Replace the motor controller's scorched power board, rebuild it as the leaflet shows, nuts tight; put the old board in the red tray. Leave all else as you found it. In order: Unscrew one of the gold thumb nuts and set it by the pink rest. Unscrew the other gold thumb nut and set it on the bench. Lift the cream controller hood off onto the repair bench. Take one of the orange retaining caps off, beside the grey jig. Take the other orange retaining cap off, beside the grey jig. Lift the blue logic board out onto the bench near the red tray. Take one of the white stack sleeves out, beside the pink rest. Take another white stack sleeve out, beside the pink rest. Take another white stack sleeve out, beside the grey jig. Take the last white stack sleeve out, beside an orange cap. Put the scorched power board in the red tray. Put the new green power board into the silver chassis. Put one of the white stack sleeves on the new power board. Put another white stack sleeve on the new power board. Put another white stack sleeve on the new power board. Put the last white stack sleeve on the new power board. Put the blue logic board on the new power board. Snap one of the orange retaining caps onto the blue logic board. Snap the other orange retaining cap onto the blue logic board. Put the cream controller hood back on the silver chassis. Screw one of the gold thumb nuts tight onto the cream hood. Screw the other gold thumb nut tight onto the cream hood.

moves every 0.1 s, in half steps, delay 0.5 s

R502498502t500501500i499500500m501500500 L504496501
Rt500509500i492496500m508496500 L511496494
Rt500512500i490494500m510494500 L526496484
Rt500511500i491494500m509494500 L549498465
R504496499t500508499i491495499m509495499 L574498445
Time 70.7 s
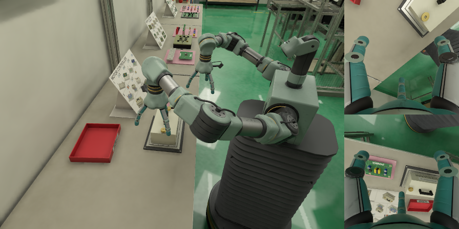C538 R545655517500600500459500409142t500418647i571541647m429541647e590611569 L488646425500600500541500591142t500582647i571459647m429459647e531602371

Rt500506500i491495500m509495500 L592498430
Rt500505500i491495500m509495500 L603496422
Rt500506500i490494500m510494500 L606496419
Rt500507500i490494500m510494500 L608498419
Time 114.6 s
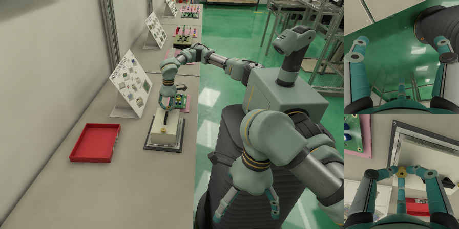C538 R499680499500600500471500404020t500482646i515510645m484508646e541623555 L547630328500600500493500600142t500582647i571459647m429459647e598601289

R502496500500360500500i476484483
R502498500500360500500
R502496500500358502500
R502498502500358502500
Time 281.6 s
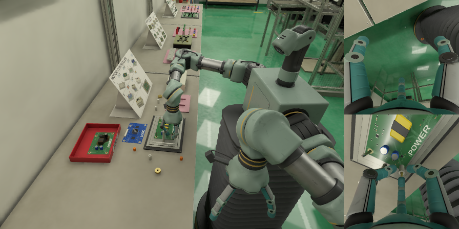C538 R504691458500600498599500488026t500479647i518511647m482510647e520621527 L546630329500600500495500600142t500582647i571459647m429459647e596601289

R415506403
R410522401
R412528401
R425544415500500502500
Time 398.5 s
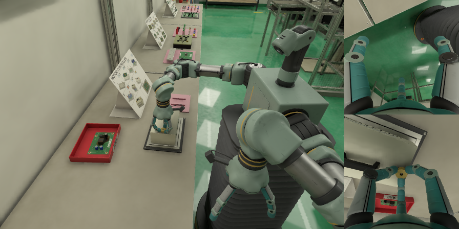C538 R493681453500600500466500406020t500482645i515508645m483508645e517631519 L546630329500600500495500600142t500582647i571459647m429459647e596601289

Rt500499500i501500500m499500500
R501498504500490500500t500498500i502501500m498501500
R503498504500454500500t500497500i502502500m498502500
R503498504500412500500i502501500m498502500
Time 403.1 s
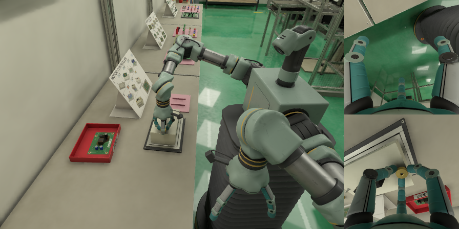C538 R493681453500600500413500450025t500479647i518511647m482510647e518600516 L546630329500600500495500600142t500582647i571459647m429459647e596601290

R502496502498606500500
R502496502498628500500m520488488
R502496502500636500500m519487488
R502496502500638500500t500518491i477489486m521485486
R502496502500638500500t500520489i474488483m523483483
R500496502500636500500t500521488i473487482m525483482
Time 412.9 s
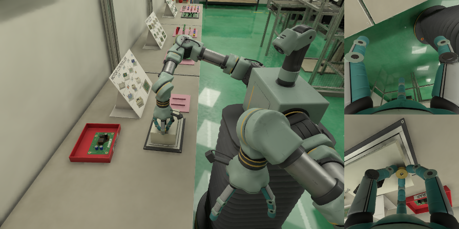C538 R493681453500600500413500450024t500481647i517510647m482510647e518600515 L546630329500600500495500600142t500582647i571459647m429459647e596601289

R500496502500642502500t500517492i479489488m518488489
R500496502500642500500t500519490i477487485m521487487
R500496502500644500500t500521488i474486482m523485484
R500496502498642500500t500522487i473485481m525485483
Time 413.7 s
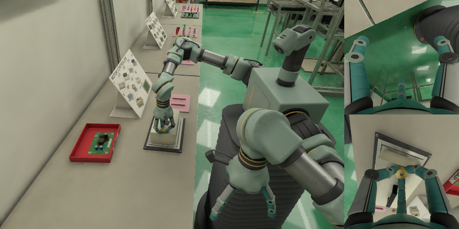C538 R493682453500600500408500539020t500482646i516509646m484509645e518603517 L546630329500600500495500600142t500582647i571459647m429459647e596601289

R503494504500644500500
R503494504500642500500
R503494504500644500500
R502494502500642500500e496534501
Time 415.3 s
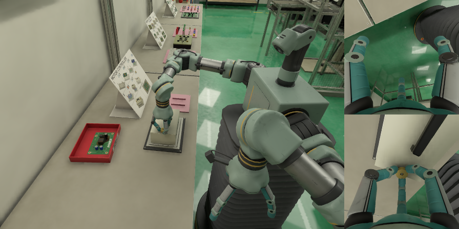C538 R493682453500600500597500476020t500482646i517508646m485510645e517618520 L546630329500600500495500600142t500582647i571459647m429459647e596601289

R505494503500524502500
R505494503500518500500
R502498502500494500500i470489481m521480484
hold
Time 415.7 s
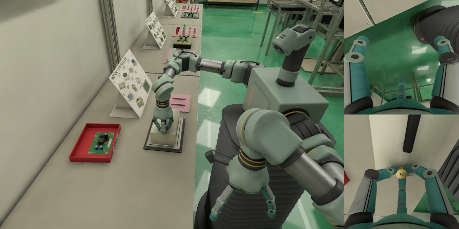C538 R493682453500600500586500450020t500483646i517508646m485510645e517620520 L546630329500600500495500600142t500582647i571459647m429459647e596601289

hold
hold
hold
R502496502500532500500
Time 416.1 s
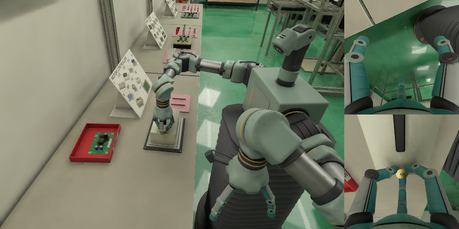C538 R493682453500600500577500436020t500483646i517507646m486511645e517621520 L545630329500600500495500600142t500582647i571459647m429459647e596601289

R502496502500560500500
R502496502500558500500i470489481m521480483
R502498502498536500500
Rt501522488i469491481m519478484
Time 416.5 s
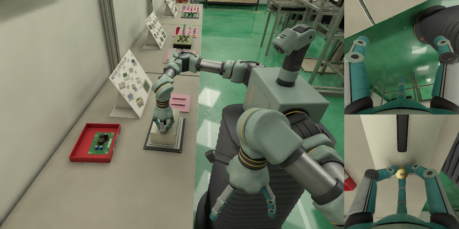C538 R493682453500600500581500441020t500483646i517508646m485510645e517621520 L546630329500600500495500600142t500582647i571459647m429459647e596601289

hold
Rt501522488i468492480m518477483
hold
R502496502t500512495i483494492m511490493
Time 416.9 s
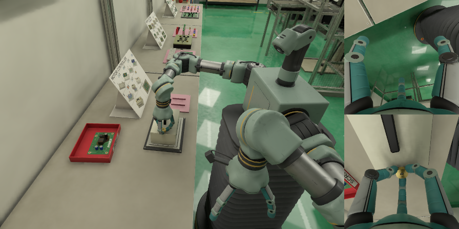C538 R493682453500600500565500424020t500483646i518507646m486511645e517622520 L545630329500600500495500600142t500582647i571459647m429459647e596601289

Rt500501500i500499500m501500500
Rt500499500i501501500m499500500
Rt500497500i501502500m497500500
Rt500497499i502502499m496501499
Rt500494499i504505499m493502500
R502498502500500500500t500494500i504505500m493501501
Ri502504501
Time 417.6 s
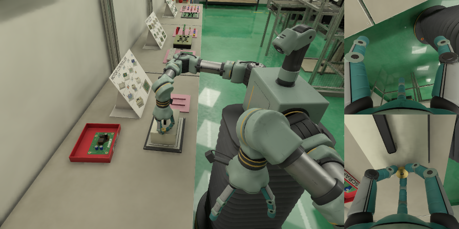C538 R493682453500600500561500420023t500481647i520506646m486513646e517623520 L546630329500600500495500600142t500582647i571459647m429459647e596601289

Ri500503501
hold
hold
hold
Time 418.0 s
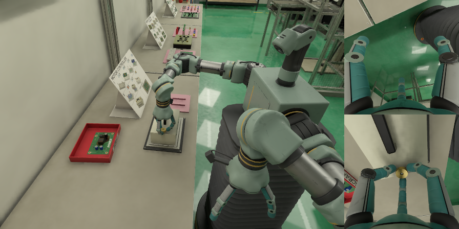C538 R493682453500600500560500420032t500476646i522510646m481514645e517623520 L546630329500600500495500600142t500582647i571459647m429459647e596601289

R503492504
R503482504
R503460504500498500500m499499500
R502436502500492500500
R500416512500484500500
R499404531500476500500
R496422561500472500500
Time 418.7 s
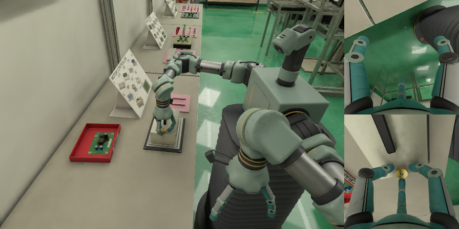C538 R493682453500600500560500420038t500473646i523513647m477514646e517623520 L546630329500600500495500600142t500582647i571459647m429459647e596601289

R495460592500470500500
R495500616500468500500
R493520629500468500500
R492526631500466500500
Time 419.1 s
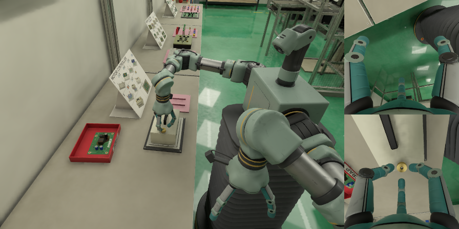C538 R493673454500600500563500423038t500473646i523513647m477513646e517617520 L546630329500600500495500600142t500582647i571459647m429459647e596601289

R491528629500466500500
R491528629500466500500
R493528629500468500500
R494526631500468500500
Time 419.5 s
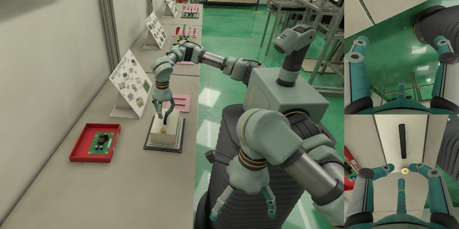C538 R492664466500600500576500434038t500473646i523513647m477513646e523610530 L546630329500600500495500600142t500582647i571459647m429459647e596600289

R494526631500468500500
R491526629500468502500
R491528629502468502500
R491528629502468502500
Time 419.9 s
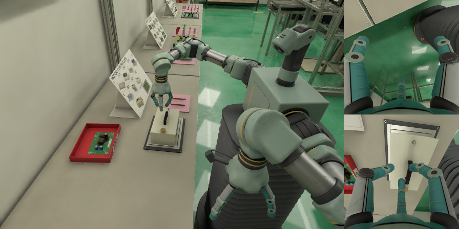C538 R490669488500600499587500451038t500473646i523513647m477513646e533612545 L546630329500600500495500600142t500582647i571459647m429459647e596601289

R491528629502466500500
R493526629500466500500
R493526629500466500500
R493526629500468502500
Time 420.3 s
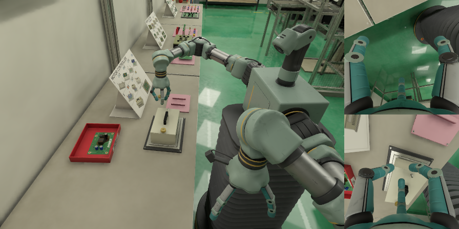C538 R488674510501600499595499468038t500473646i523513647m477513646e543614555 L546630329500600500495500600142t500582647i571459647m429459647e596601289

R491528629500468502500
R492532623500468502500
R493542615502468500500
R495548590502472500500
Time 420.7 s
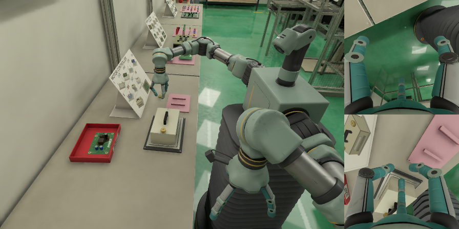C538 R486679532501600499599499487038t500473646i523513647m477513646e550616561 L546630329500600500495500600142t500582647i571459647m429459647e596601289

R497550557502476502500
R500540526
R501522508500492502500
hold
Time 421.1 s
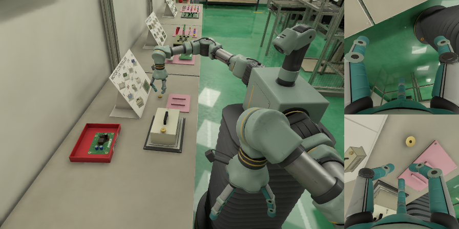C538 R485684553500600499600500505038t500473646i523513647m477513646e554618564 L546630329500600500495500600142t500582647i571459647m429459647e596601289

R502498500
hold
hold
hold
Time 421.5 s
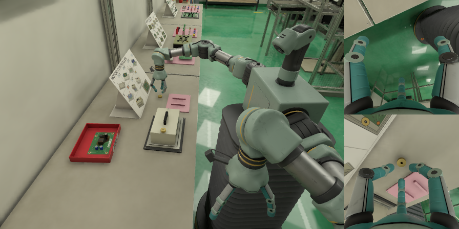C538 R484693566500600499598500520038t500473646i523513647m477513646e553621564 L545630329500600500495500600142t500582647i571459647m429459647e596601289

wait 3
R502496498
hold
hold
R502508498
R500522498
R500536498
R500542498
R502540498
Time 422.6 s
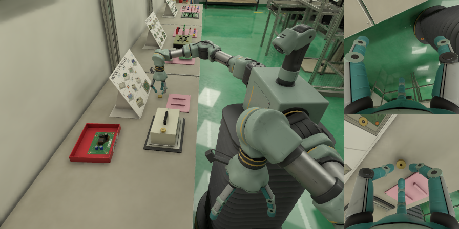C538 R484694566500600499598500521038t500473646i523513647m477513646e553622563 L546630329500600500495500600142t500582647i571459647m429459647e596601289

R502532500
R502518500
hold
hold
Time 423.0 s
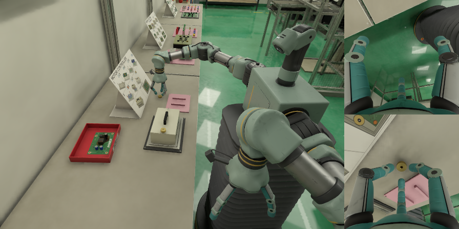C538 R484698566500600500598500521038t500473646i523513647m477513646e553623563 L546630329500600500495500600142t500582647i571459647m429459647e596601289

hold
Rt500504500i496498500m503499500
Rt500510500m508496500
Rt500505500i496497500m506497500
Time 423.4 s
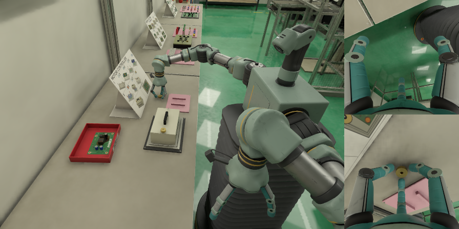C538 R483704566500600500598500521038t500473646i523513647m477513646e552626562 L546630329500600500495500600142t500582647i571459647m429459647e596601289

Rt500505500i496497500
Rt500501500i496497500m503498500
Rt500505498i495497497m505497498
Rt500511495i486492493m514492493
Rt500517492i480489488m520489488
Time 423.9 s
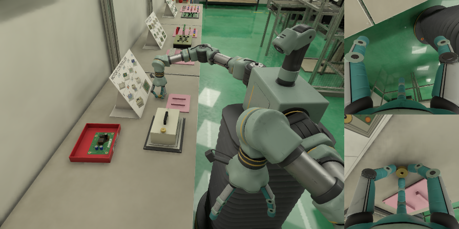C538 R483704566500600500598500521028t500479647i520512647m481511646e552626562 L546630329500600500495500600142t500582647i571459647m429459647e596601289

R502494500
R502484498
R503470493502498500500m518489489
R507452479502490500500
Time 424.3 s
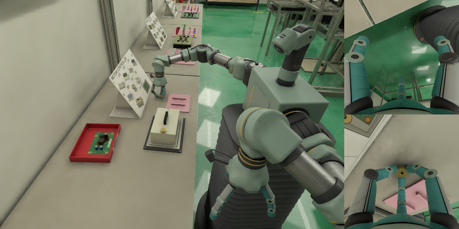C538 R483704566500600500598500521022t500481646i518510646m484509646e552626562 L546630329500600500495500600142t500582647i571459647m429459647e596601289

R510442462500478500500
R515442443500466500500
R519452432500458500500
R522460423500454500500
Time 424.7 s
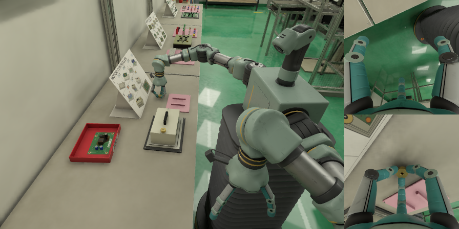C538 R483703565500600499598500521020t500482646i517510646m485509646e552626562 L546630329500600500495500600142t500582647i571459647m429459647e596601289

R521464421500454500500
R521466419500454500500e495480497
R519466422500452500500e491474493
R519466422498452498500e488478492
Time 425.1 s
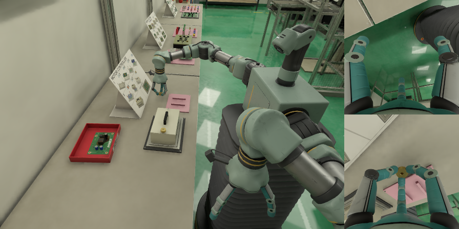C538 R485694559500600500594500534020t500482646i517510646m485509646e554622564 L546630329500600500495500600142t500582647i571459647m429459647e596601289

R519464422498452498500
R521466419500454498500
R521466419500452500500
R521466421500452500500
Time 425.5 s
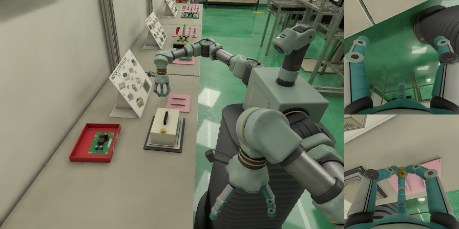C538 R488689546500600501582500558020t500482646i517510646m485509646e555619565 L546630329500600500495500600142t500582647i571459647m429459647e596600289

R519464422498452500500
R519464420498454500500
R519464420500454500500i482488489
R521466421500454500500
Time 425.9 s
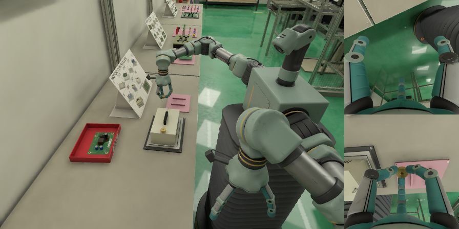C538 R491683532500600500563500578020t500482646i517510646m485509646e554615564 L546630329500600500495500600142t500582647i571459647m429459647e596600289

R521468421500452500500
R521474421500452498500
R520484424500454498500
R516506440500462498500
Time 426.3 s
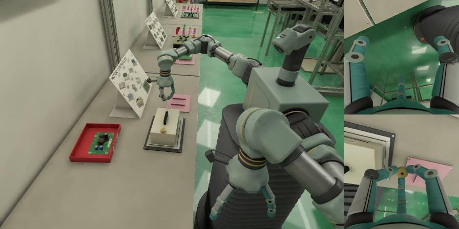C538 R494678519500600500539500592020t500482646i517510646m485509646e551612561 L546630329500600500495500600142t500582647i571459647m429459647e596600289

R512524462498466500500
R507526483498440500500
R503514495498404500500
R502502500498374500500
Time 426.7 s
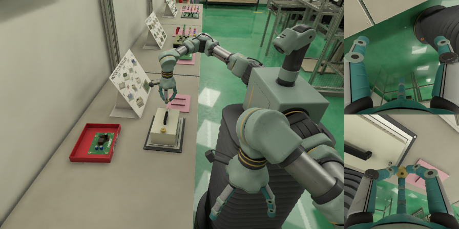C538 R497673505500600501512499599020t500482646i517509646m485509646e546609557 L546630329500600500495500600142t500582647i571459647m429459647e596600289

R502498502498362500500t500517491i479488487m521488487
R502498500500360500500t500519489i476486484m523486484e497478492
R502498500500360500500t500521488i474485482m525485482
R502496502500358500500
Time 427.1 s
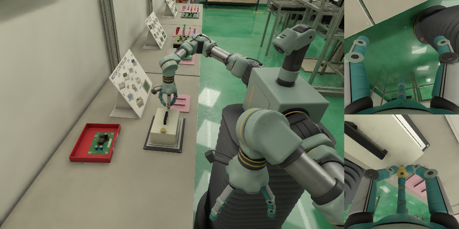C538 R499676499500600500483500599020t500482646i517509646m485509646e542609554 L546630329500600500495500600142t500582647i571459647m429459647e596601289

R502496502500366500500
R502496502500404500500
R502498500500448500500
R502498502
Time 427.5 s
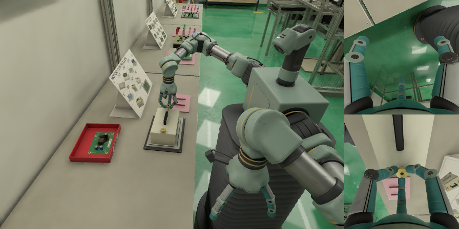C538 R499677499500600500418500558020t500483646i517509646m485509645e542607553 L546630329500600500495500600142t500582647i571459647m429459647e596601289

Rt500515492i481488488m519488488
Rt500514493i482489490m518489490
hold
hold
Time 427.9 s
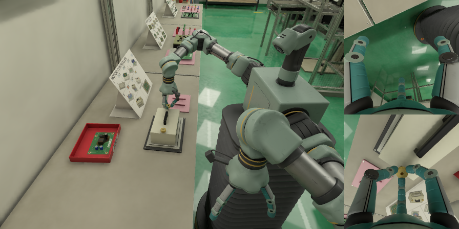C538 R499677499500600500400500492020t500483646i517509646m485509645e542604553 L546630329500600500495500600142t500582647i571459647m429459647e596600289

hold
R502498502
hold
hold
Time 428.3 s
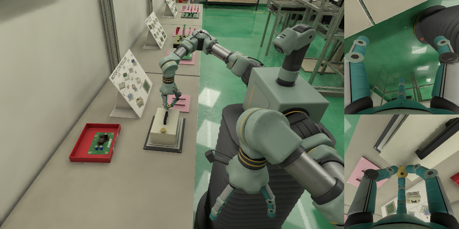C538 R499677499501600500401501488020t500482646i517509646m485509646e542603552 L546630329500600500495500600142t500582647i571459647m429459647e596600289

R503500504
R503504504
R503508506
R503510504
R502510502
R502510500
R502510500
R502512502
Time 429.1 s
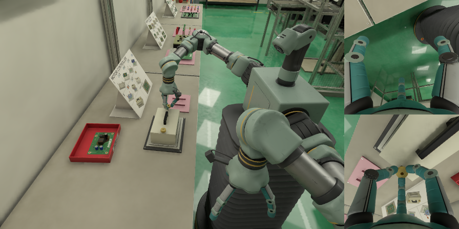C538 R499677499500600500401501488020t500482646i517509646m485509646e542604553 L546630329500600500495500600142t500582647i571459647m429459647e596600289

R502510502
hold
Rt500517491i479488487m521487486
Rt500519490i477486485m523486484
